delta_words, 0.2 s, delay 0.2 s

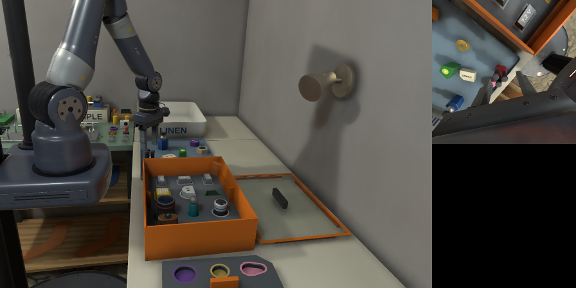R -210 415 1041, 0 100 -1, -41 -1 -91, 54. Base. Camera 533, 2 36 93, 100 -7 0

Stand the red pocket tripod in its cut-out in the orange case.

R left 7 down 7 away 17 cw 2 B500500500
